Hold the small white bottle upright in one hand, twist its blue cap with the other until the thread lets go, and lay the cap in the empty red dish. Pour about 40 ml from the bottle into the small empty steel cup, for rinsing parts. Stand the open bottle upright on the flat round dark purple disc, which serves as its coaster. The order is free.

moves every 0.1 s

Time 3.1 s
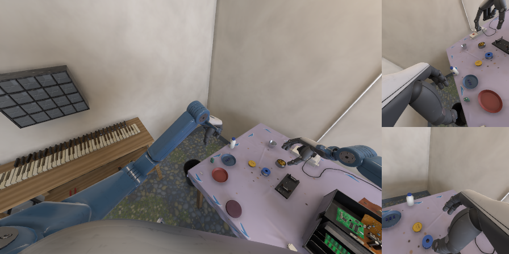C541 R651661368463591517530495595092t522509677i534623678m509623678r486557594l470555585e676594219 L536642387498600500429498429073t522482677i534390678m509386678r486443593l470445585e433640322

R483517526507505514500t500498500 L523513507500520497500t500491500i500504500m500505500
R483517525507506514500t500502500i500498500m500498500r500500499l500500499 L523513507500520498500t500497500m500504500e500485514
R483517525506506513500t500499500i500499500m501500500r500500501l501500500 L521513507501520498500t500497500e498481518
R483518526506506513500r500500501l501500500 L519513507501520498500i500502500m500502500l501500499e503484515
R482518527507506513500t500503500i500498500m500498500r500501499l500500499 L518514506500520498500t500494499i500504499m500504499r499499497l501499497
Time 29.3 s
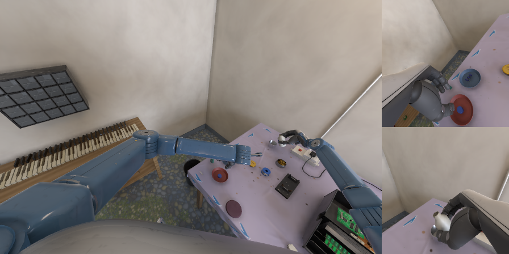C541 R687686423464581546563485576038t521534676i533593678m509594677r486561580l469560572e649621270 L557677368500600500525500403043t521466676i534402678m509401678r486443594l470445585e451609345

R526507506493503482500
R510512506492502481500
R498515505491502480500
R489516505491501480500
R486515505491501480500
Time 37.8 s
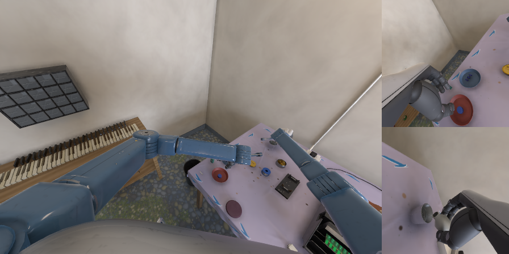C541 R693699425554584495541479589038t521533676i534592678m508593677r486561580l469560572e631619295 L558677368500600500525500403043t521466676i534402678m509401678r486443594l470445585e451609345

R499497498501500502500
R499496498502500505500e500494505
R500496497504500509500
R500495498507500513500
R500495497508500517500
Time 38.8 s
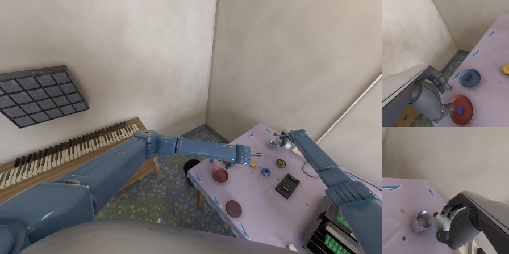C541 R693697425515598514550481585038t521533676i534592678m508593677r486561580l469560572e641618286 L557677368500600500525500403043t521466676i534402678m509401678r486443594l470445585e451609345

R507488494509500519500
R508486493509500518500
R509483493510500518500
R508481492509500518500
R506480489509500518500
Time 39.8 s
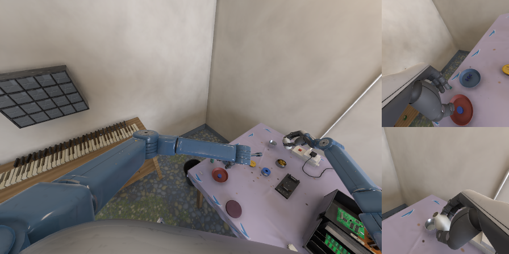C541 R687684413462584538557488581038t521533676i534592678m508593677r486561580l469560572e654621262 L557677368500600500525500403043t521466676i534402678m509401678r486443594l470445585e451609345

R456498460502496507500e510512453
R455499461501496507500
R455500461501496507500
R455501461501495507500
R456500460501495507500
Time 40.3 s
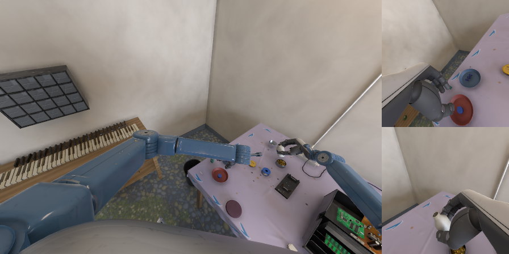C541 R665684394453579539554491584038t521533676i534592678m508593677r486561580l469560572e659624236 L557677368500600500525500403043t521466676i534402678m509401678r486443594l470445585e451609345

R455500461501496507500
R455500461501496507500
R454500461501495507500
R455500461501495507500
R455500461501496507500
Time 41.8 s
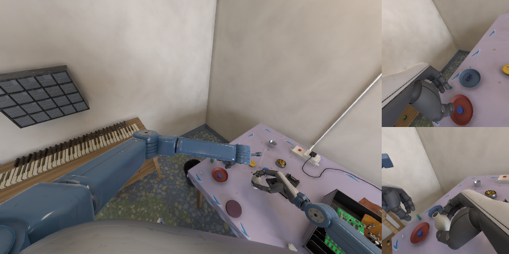C541 R598684337426556536542498591038t521533676i534592678m508593677r486561580l469560572e656621184 L558677369500600500525500403043t521466676i534402678m509401678r486443594l470445585e451609345

R453500462502495506500
R453500462501495507500
R454502463501496507500
R455506464501496506500
R460514469502496505500
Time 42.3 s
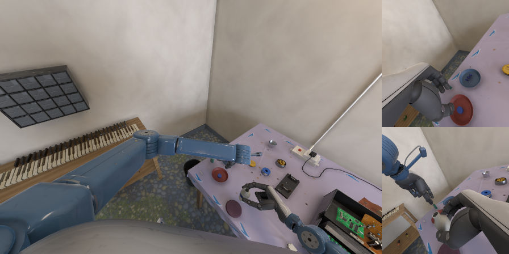C541 R576685319418548532537499593038t521533676i534592678m508593677r486561580l469560572e654618176 L558677369500600500525500403043t521466676i534402678m509401678r486443594l470445585e451609346

R468521475501497504500
R481522484500498503500
R489518491500498502500
R496508497
R498503498
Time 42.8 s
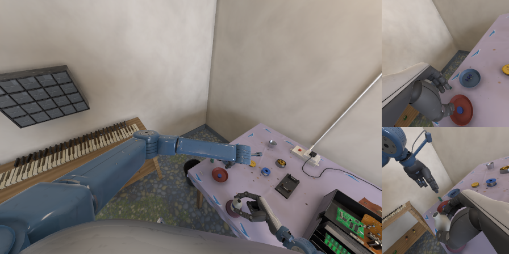C541 R567694311415543531534499594038t521533676i534592678m508593677r486561580l469560572e661614186 L558677369500600500525500403043t521466676i534402678m509401678r486443594l470445585e451609345

hold
hold
hold
hold
R499499501
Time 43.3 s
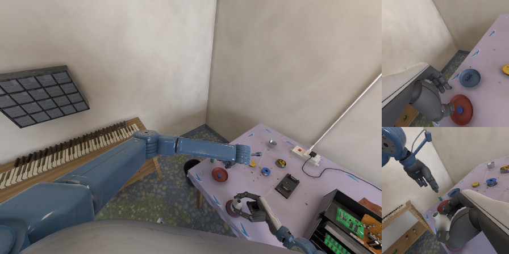C541 R567694311415544530534500594038t521533676i534592678m508593677r486561580l469560572e662614186 L558677369500600500525500403043t521466676i534402678m509401678r486443594l470445585e451609346

R499499502
hold
hold
hold
R498500499
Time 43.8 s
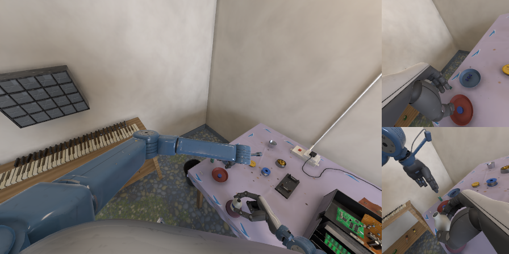C541 R567694311415544530534500594038t521533676i534592678m508593677r486561580l469560572e661614187 L558677369500600500525500403043t521466676i534402678m509401678r486443594l470445585e451609346

R498502500
R499503500
R499503501
R499503501
R499503501
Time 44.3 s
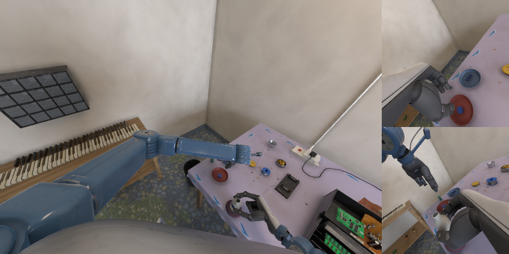C541 R567696312415544530533500594038t521533676i534592678m508593677r486561580l469560572e661615188 L558677369500600500525500403043t521466676i534402678m509401678r486443594l470445585e451609346

R500503501
R499504500
R499504500
R499504500
R499503500
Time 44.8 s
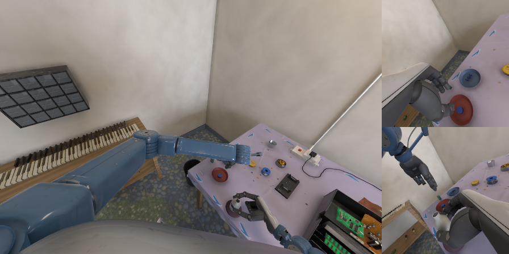C541 R567699313415544530533500594038t521533676i534592678m508593677r486561580l469560572e661616190 L558677369500600500525500403043t521466676i534402678m509401678r486443594l470445585e451609346

R499503499
R499499499
R499498499
hold
hold
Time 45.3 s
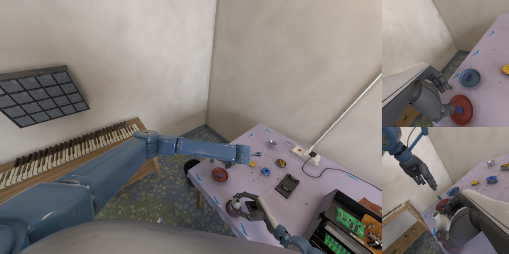C541 R567699313415544530534499594038t522533676i534592678m508593677r486561580l469560572e661616190 L558677369500600500525500403043t521466676i534402678m509401678r486443594l470445585e451609346

hold
hold
R499499499t502534490i498483495m500484494
R500499499t500510498i499495499m500495499
Rt500499500i500501500m499500500
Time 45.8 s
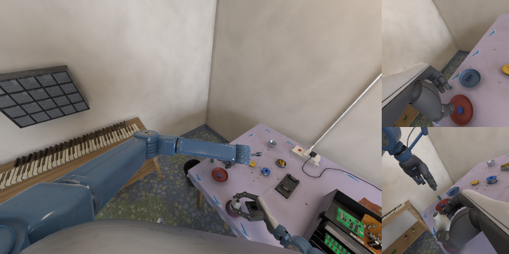C541 R567699313415544530534500594039t522532676i534592678m509594678r486561580l469560572e661616190 L558677369500600500525500403043t521466676i534402678m509401678r486443594l470445585e451609346

Rm499500500
Rt500501500i500501500m500501500
Rt500501500
Rt500499499i500503499m500503499
R499499499t500497499i500509499m500508499r500499502l500499502
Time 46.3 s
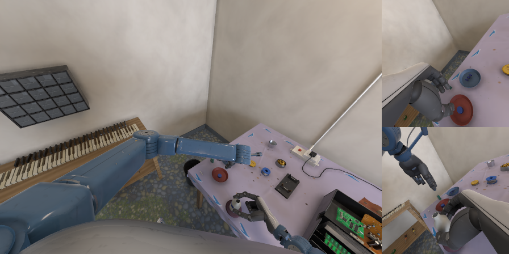C541 R567699313415544530534500594044t522529677i534594678m508595678r486561580l469560572e661616190 L558677369500600500525500403043t521466676i534402678m509401678r486443594l470445585e451609346

R502496498t500494500i500512500m500512500r500500505l501497507
R508493496t500492501i500512501m501511501r500498505l501498504
R517487493t500492501i500510501m501510501r500495506l501498507
R525482489500500500500t500491500i500510500m500509500r500497506l500500504
R530474488t500491500i500510500m500510500r500498505l500500504
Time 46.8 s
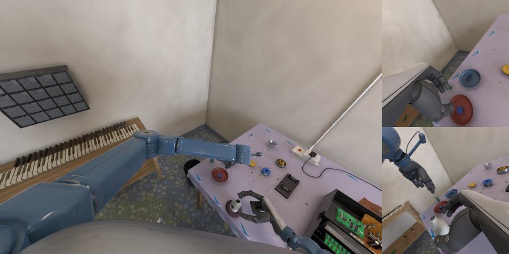C541 R574695310416544531534500594073t521519677i534613678m509613678r486556589l469556581e667606191 L558677369500600500525500403043t521466676i534402678m509401678r486443594l470445585e451609346

R531468487t500491500i499509500m500509500r500500503l501500502
R529463488t500495500r500500503
R525462489i500503500l501499502
R518469492r500501502
R511479494
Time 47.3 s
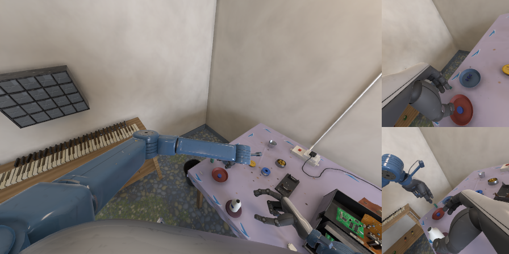C541 R588680305416544531534500594090t521511677i534622678m509622678r486556593l470556584e679575201 L557677369500600500525500403043t521466676i534402678m509401678r486443594l470445585e451609346

R504489496
hold
R499498499
hold
hold
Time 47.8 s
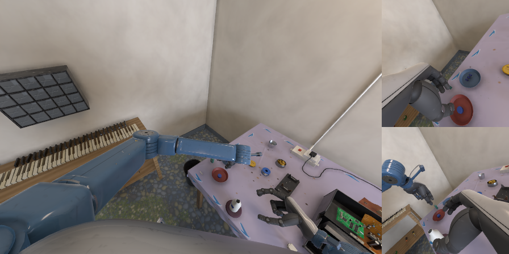C541 R590676304415544531534500594090t521510677i534622678m509622678r486557594l470556584e680571203 L558677369500600500525500403043t521466676i534402678m509401678r486443594l470445585e451609346

hold
hold
R498499498
hold
hold
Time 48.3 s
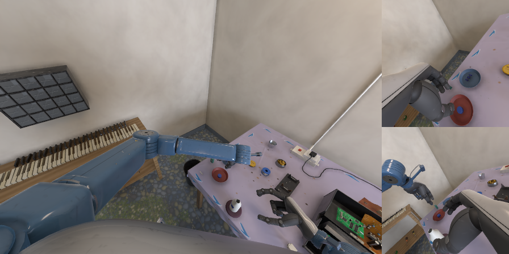C541 R590676304415544531534500594090t521510677i534622678m509622678r486557594l470556584e680571203 L558677369500600500525500403043t521466676i534402678m509401678r486443594l470445585e451609346

R499498499
hold
hold
hold
hold
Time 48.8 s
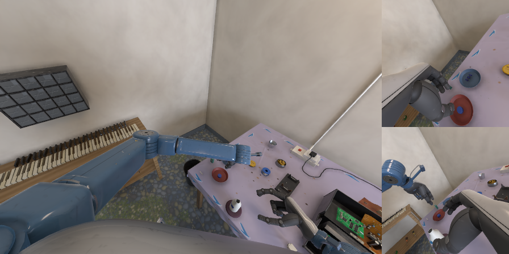C541 R590676304415544531534500594090t521510677i534622678m509622678r486557594l470556584e680571203 L558677369500600500525500403043t521466676i534402678m509401678r486443594l470445585e451609345

hold
hold
hold
hold
hold
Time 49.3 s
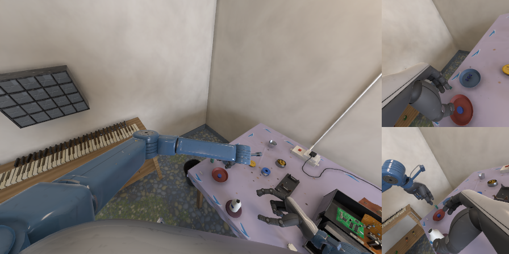C541 R590676304415544531534500594090t521510677i534622678m509622678r486557594l470556584e680571203 L558677369500600500525500403043t521466676i534402678m509401678r486443594l470445585e451609345

hold
hold
hold
hold
hold
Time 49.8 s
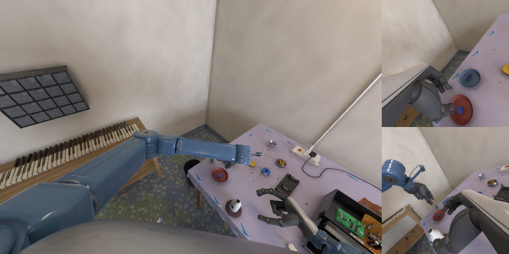C541 R590676304415544531534500594090t521510677i534622678m509622678r486557594l470556584e680571203 L558677369500600500525500403043t521466676i534402678m509401678r486443594l470445585e451609346

done
